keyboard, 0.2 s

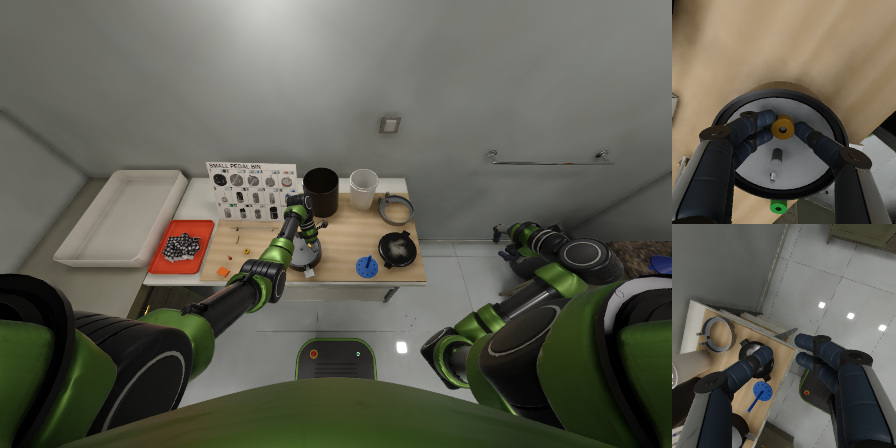R 497 605 301, 15 94 31, 45 22 -87, 24, tips 0 -21 145, 12 20 146, -12 20 146. L -111 897 452, -2 100 5, 43 5 -90, 20, tips 0 19 145, 12 -18 147, -12 -19 147. Base. Head 0 58. Camera 1822, 0 85 53, 100 0 0

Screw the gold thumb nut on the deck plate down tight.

L> q11 z7 thumb 0 4 0 index 0 -3 0 middle 0 -5 0
